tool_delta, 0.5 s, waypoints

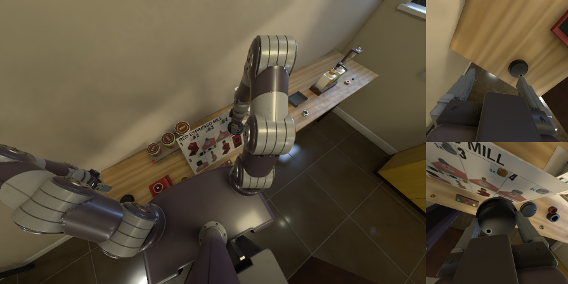R 131 662 438, 2 100 2, 42 -3 91, 79. L -585 768 147, 0 100 1, 84 1 -54, 94. Base. Camera 933, 0 89 46, 100 0 0

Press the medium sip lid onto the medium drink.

R662421451501501483496 L500500500 B500500500
